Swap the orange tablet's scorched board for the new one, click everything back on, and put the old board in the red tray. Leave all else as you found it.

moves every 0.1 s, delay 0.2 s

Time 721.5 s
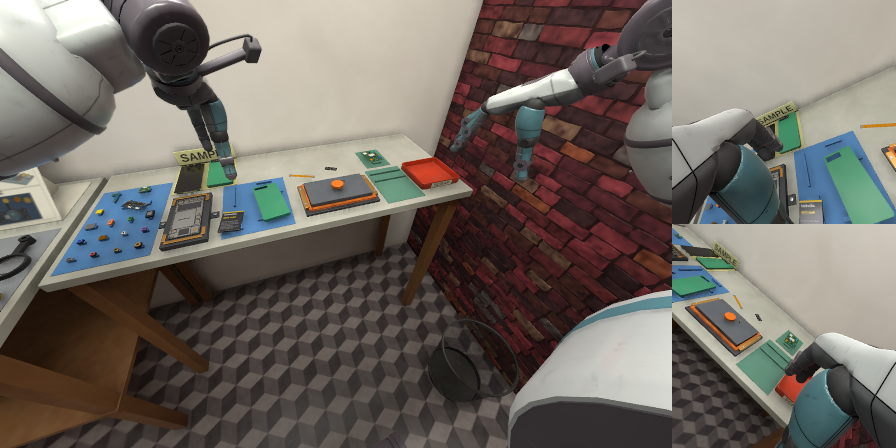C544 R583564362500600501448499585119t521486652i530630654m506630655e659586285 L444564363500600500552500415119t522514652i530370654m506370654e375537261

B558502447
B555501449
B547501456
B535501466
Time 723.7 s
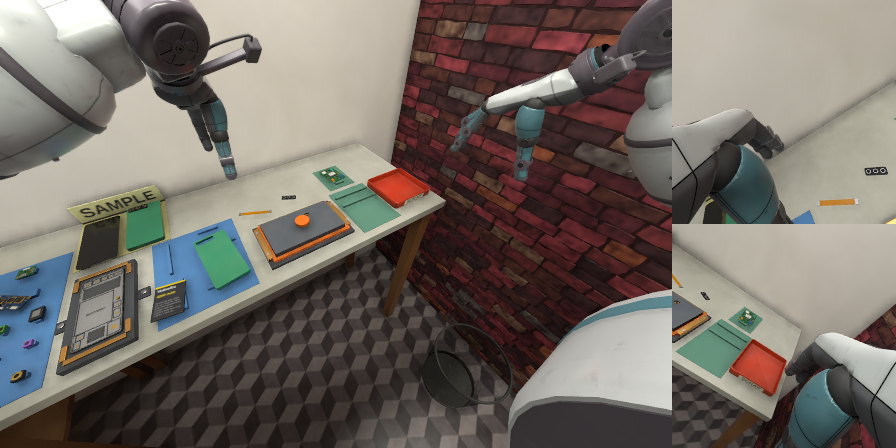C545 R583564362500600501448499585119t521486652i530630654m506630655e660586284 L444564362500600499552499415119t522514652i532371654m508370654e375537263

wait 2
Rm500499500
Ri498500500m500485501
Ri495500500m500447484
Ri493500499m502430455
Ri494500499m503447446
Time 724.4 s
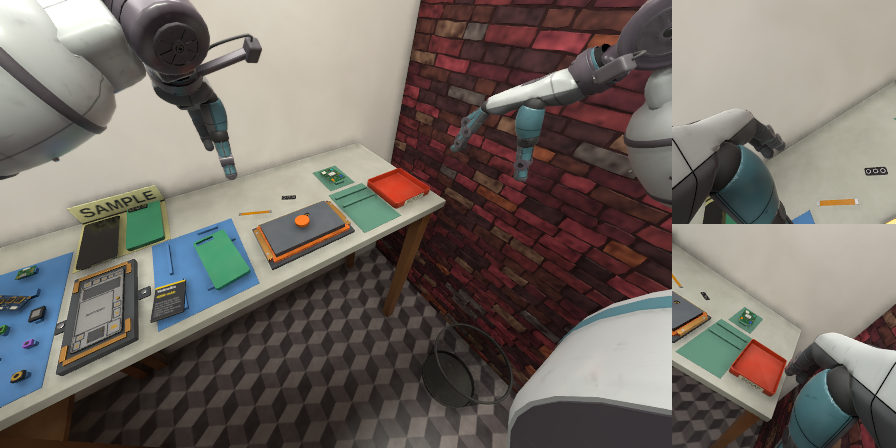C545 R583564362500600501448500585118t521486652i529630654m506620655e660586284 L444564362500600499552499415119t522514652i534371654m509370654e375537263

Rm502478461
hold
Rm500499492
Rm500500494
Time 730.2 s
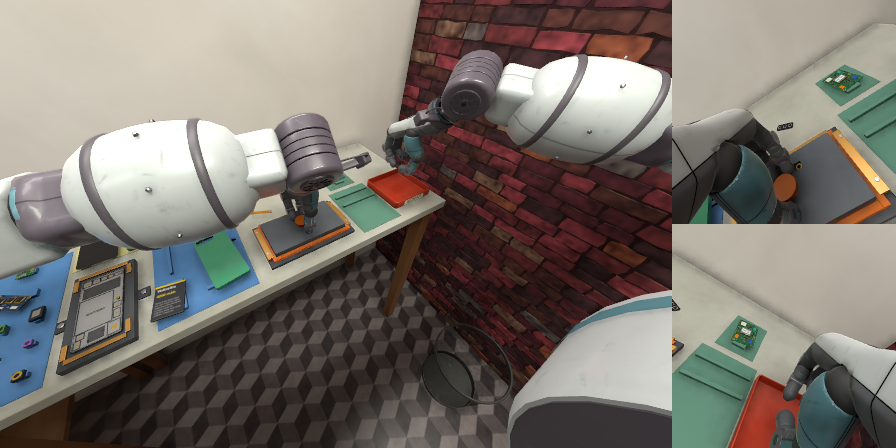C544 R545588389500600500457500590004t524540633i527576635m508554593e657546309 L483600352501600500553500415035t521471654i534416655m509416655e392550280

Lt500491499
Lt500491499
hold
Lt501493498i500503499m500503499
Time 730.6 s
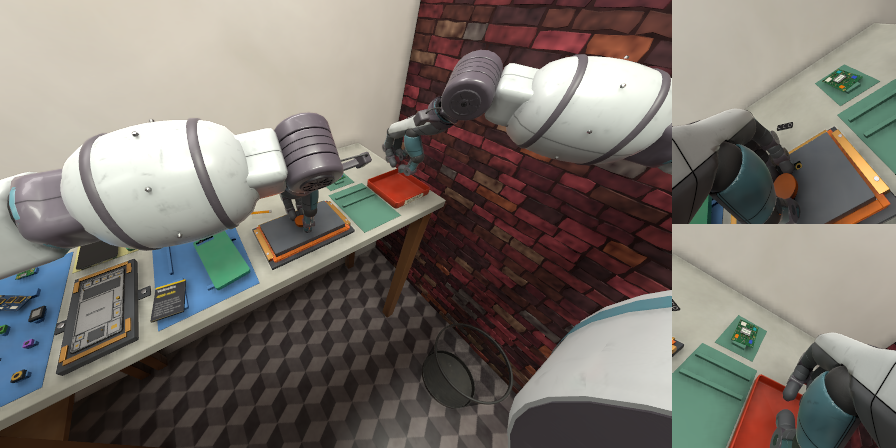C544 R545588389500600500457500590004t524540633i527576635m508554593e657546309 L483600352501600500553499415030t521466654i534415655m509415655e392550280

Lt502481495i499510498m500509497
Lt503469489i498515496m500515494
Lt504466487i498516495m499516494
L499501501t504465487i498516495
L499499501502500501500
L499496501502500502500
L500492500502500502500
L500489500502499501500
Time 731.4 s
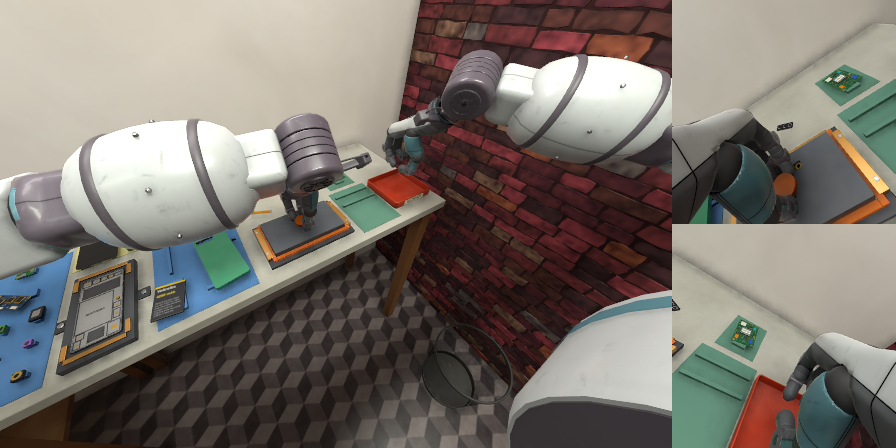C545 R545588389500600500457500590004t524540633i527576635m508554593e657546308 L483600352500600501553501415025t521464653i534418654m508418654e392549279

R500500500 L500489500
L500490500500500500500
L500489501499500500500
L499490501498500499500e500492500
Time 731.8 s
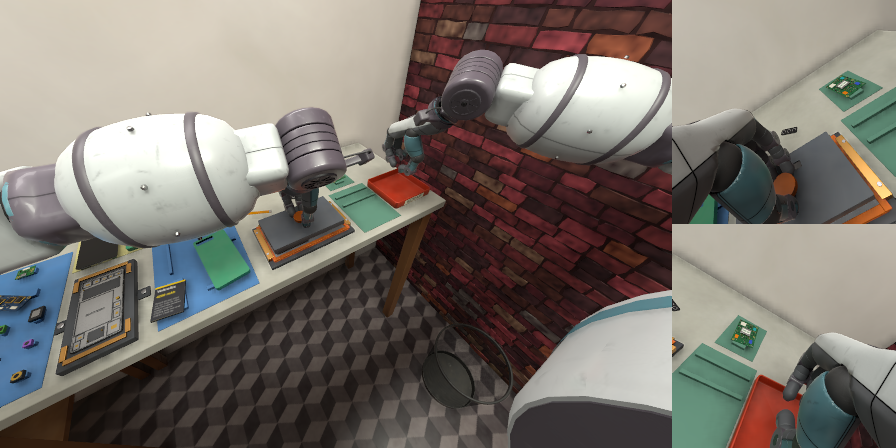C545 R545588389500600500457500590004t524540633i527576635m508554593e657546309 L483596352499600503553503415025t521463653i534418654m508418654e393547280

L500492500
L500495500499500499500
hold
hold
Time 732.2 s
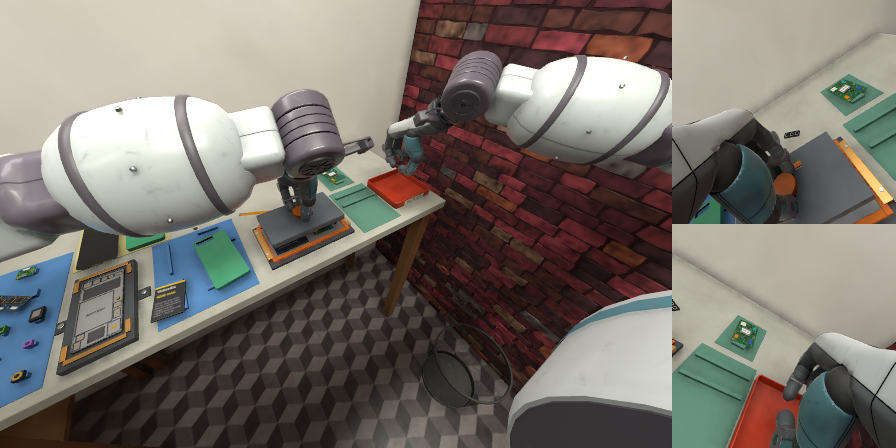C545 R545588389500600500457500590004t524540633i527576635m508554593e657546309 L483592352500600501553501415025t521463653i534418654m508418654e393545280

hold
L495497497t503470489i498515496m500514495
L489494492501501500500t502476492i498511497m501511496
L480490486t501480494i498509498m501509497
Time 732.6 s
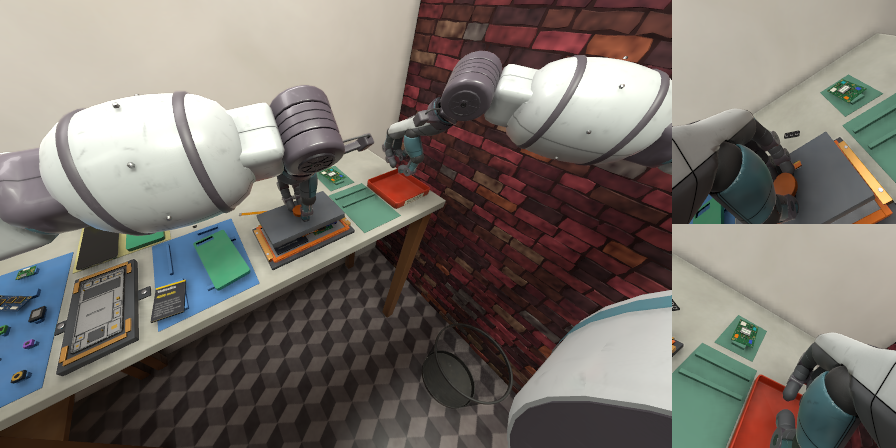C545 R545588389500600500457500590004t524540633i527576635m508554593e657546308 L482592351500600500553500415025t521463653i534418654m508418654e392545279

L471487480501501499500t501483495i498508498m500508497e473493475
R499500499 L462486475t501485496i498507498m500507498e464492465
R497500498 L457488472t501487497i499507498m500506498e463495460
R491501494 L455492471500500500500t501488497e462498455
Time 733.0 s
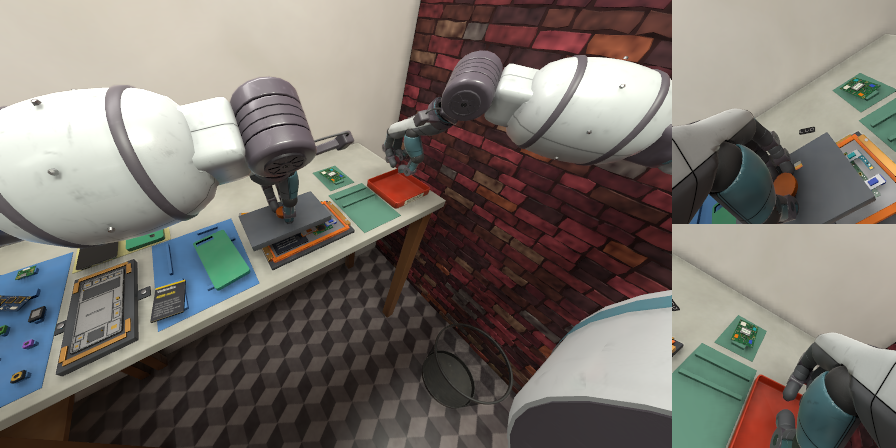C545 R545588389500600500457500590004t524540633i527576635m508554593e657546308 L471586344501600502552501415027t521464653i534417655m509417654e380543269

R485503489 L453496470t501488497i499506499e465500452
R476505482 L453498470500500500500t501488497i499505499e466500448
R467506477 L453498470t501489497m500505498e468500445
R461508473 L452498470e471501443
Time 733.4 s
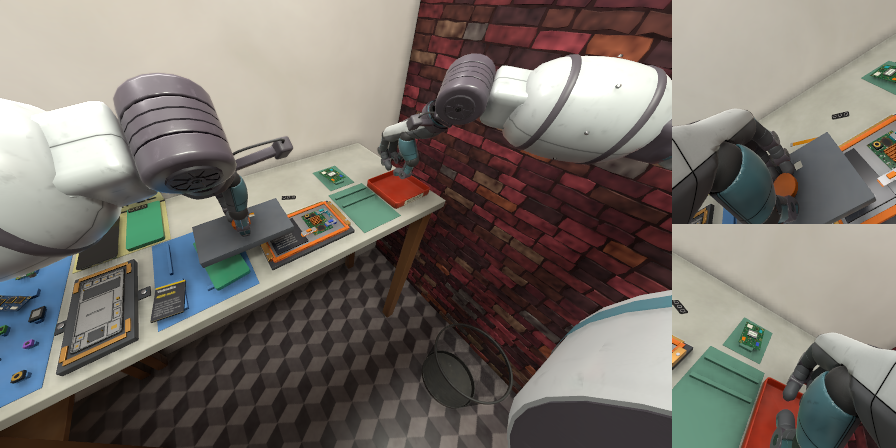C545 R539589384500600500457500590004t524540633i527576635m508554593e655540311 L451584331501600503552502415027t521465653i534417655m509417655e364543248

R459509471 L452498470e475500441
R459509470500501500500e471456526 L453498470t501490498e478499439
R459508470 L454497471e482499438
R460509471 L458498474e486499442
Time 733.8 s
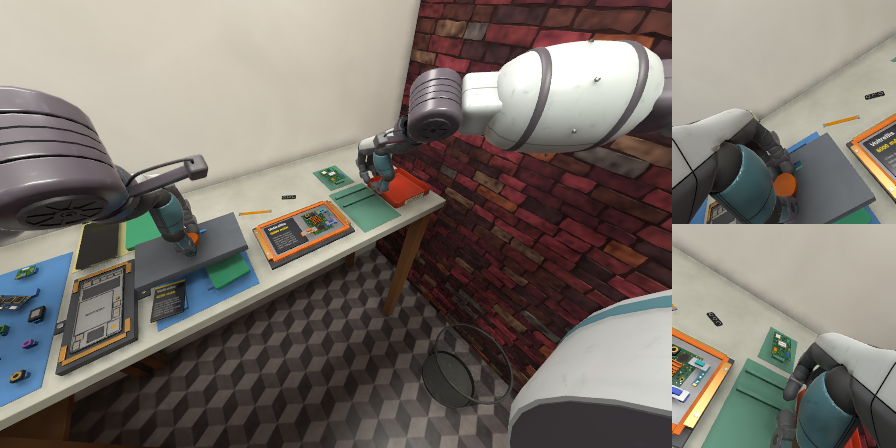C545 R522593372500600500458500591004t524540633i527576635m508554593e645521321 L430583318501600503552502415027t521465653i534417655m509417654e353543222

R461509473 L464498478
R467510478 L475499484
R474509483500500501500 L485499490
R483506489 L493499496
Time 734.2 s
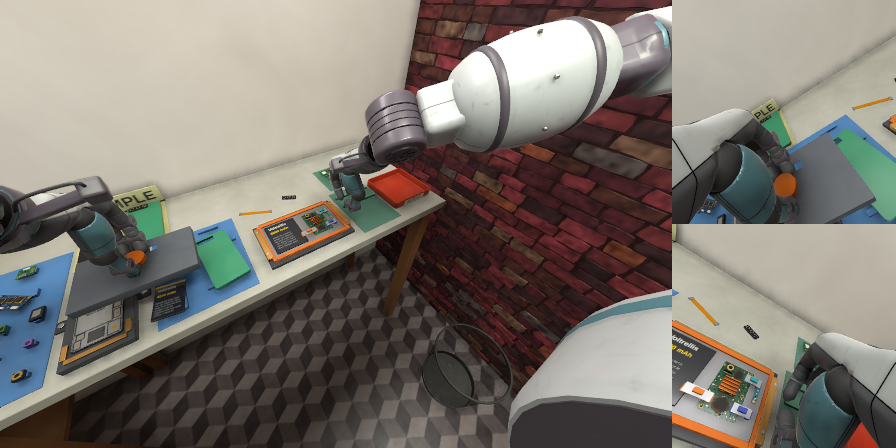C544 R505597361501600500458500591004t524540633i527576635m508554593e627506333 L415583309501600503552502415028t521465653i534417655m509417654e349543201

R490504494
R496502497
R499501499
hold
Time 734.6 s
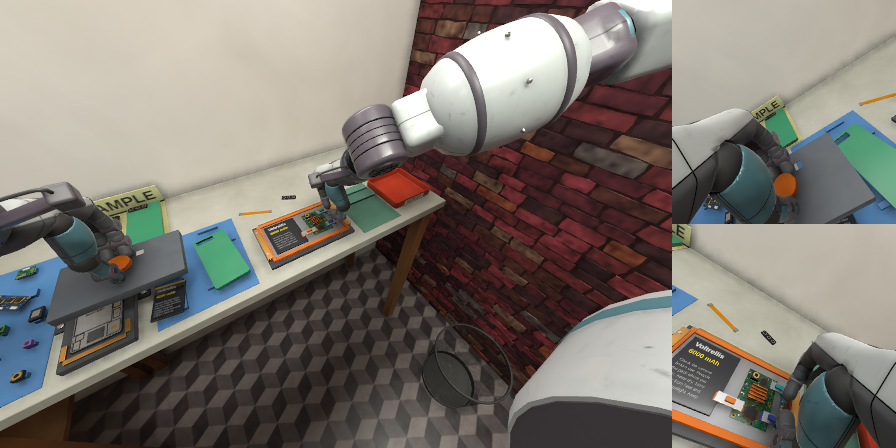C545 R500599357500600500458500591004t524540633i527576635m508554593e620503337 L413582308501600502552501415028t521465653i534417655m509417654e348543198

hold
R500503499
R501506498
R501510498
R501511498
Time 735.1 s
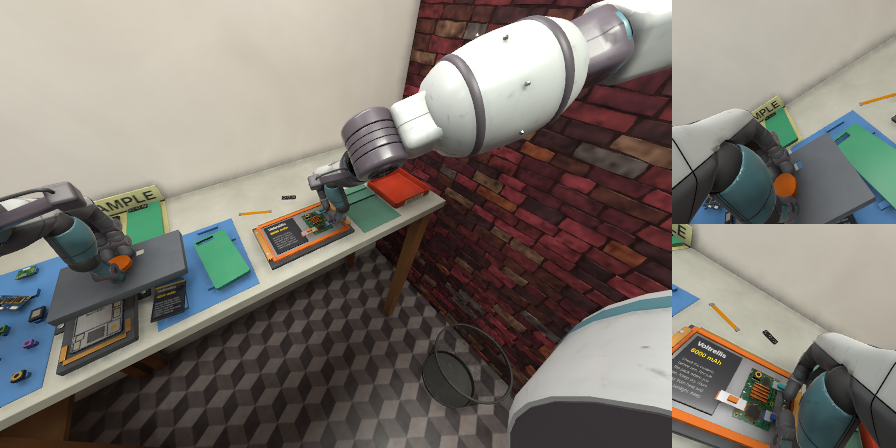C545 R500600357500600500458500591004t524540633i527576635m508554593e620503337 L413582308501600502552501415028t521465653i534417655m509417654e348543198

R500511498
R500510499
R500507500
R501504500
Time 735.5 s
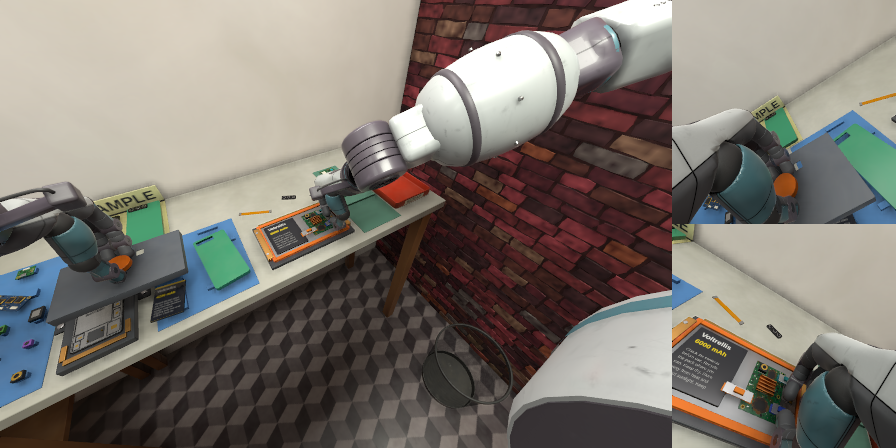C545 R500605356500600500458500591004t524540633i527576635m508554593e618505338 L413582308501600502552501415028t521465653i534417655m509417654e348543198

hold
hold
hold
Rt500504500i500497500
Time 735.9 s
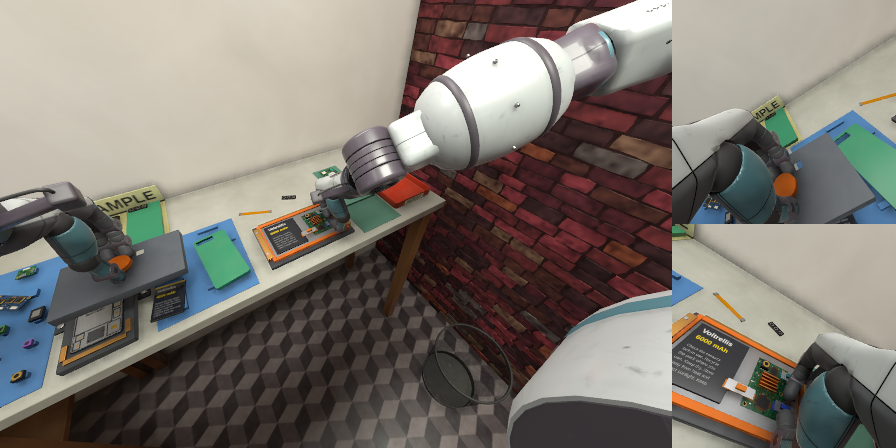C545 R500606356500600500458500591004t524540633i527576635m508554593e618506338 L413582308501600502552501415028t521465653i534417655m509417654e348543198

Rt500505500i500495500
hold
Rt500503500i501495500
Rt500498500i501495500
Ri501495500
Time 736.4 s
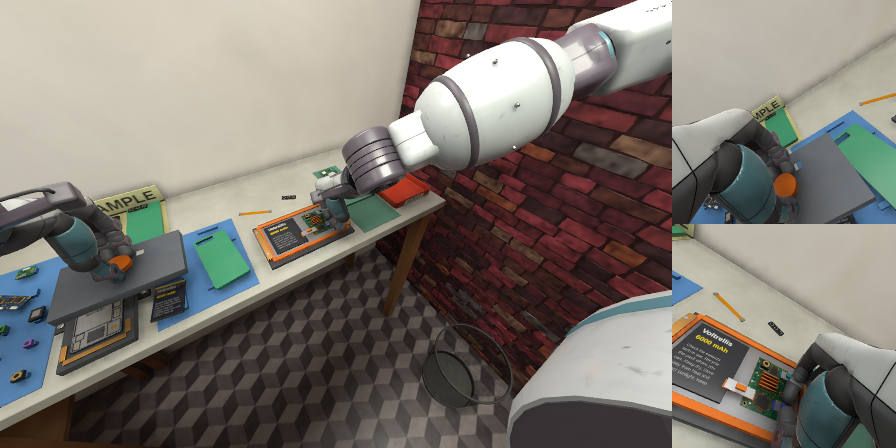C545 R500606356500600500458500591000t524545633i527572636m508554593e618506338 L413582308501600502552501415028t521465653i534417655m509417654e348543198

Rt500500499i500499499
Rt500504499i500498498m500500498
R500500500m500500496
R500498500i500497499
R500496500t501504499m500500496
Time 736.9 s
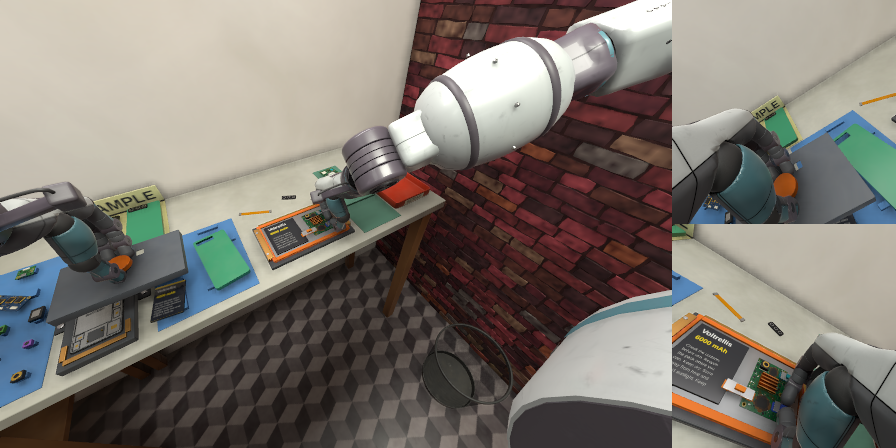C545 R500606356500600500458500591000t524544633i528568635m508554593e619506338 L413582308501600502552501415028t521465653i534417655m509417654e348543198

R500493500m500500496
R500489500t501505498i501496498
R499485500500500500500i501495498m500500497
R500488500
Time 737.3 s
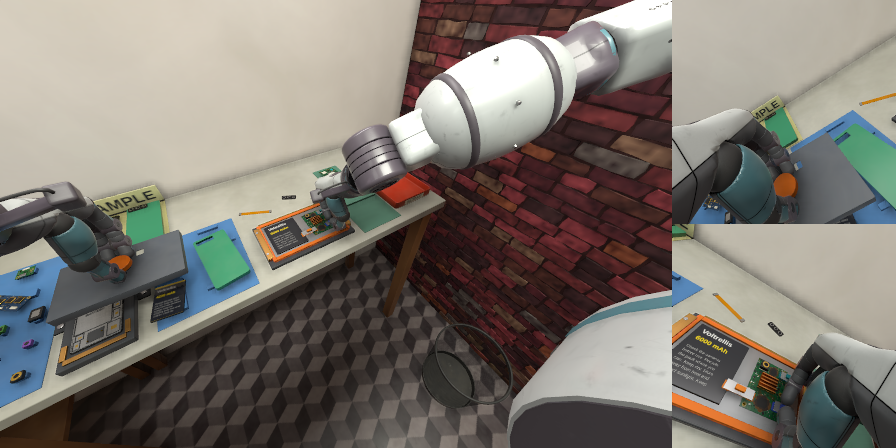C545 R500605356500600500458500591000t524545634i527569636m508554586e619505337 L413582308501600502552501415028t521465653i534417655m509417654e348543198

R500492500
R500495500
hold
R500499500
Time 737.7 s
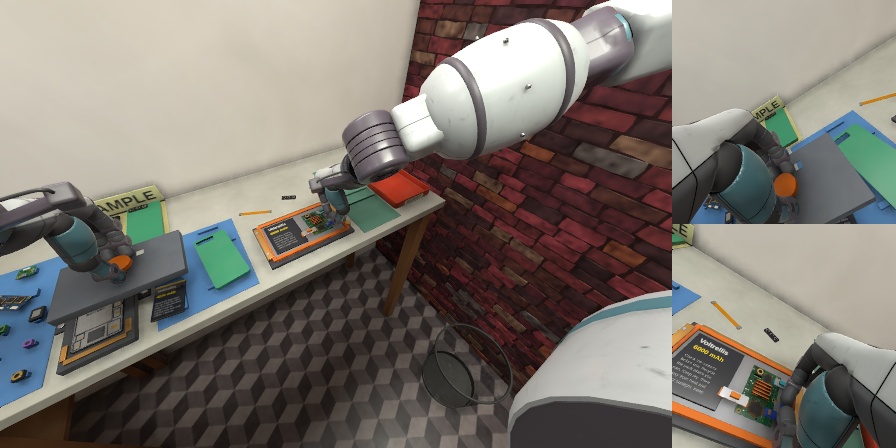C545 R500600356500600500458500591000t524545634i527568637m508554584e620503336 L413582308501600502552501415028t521465653i534417655m509417654e348543198

hold
hold
R505500500
R513500500
R524501500500499500500
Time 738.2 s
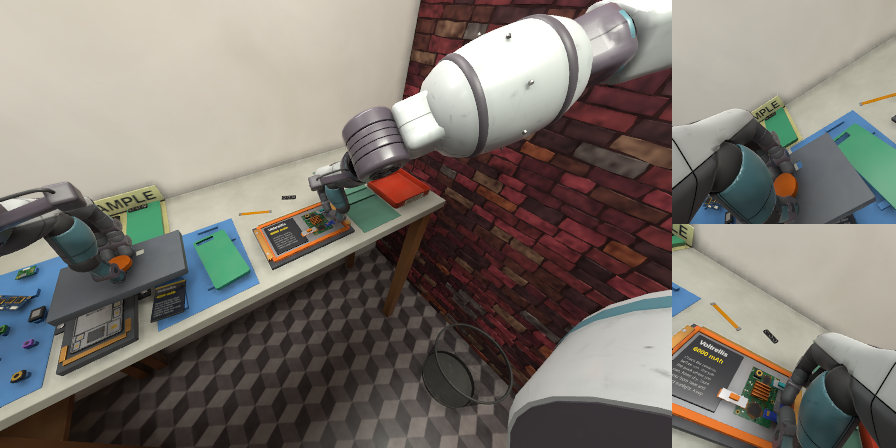C545 R500599356500600500458500591000t524545634i527568637m508554584e620503336 L413582308501600502552501415028t521465653i534417655m509417654e348543198

R533502501
R538506500500499500500
R537512500
R529517500
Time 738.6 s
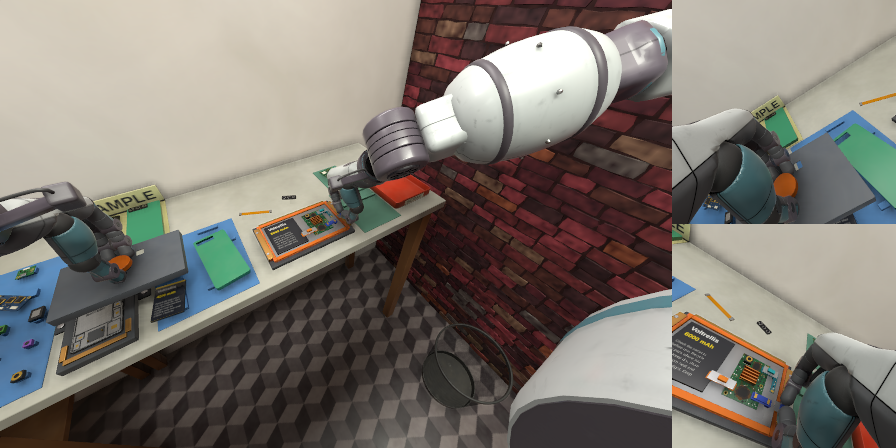C545 R511600357500600500457500590000t524545634i527568637m508554584e638515327 L413582308501600503552501415028t521465653i534417655m509417654e348543198

R519519499
R510517499500499499500
R504512500
R501508500
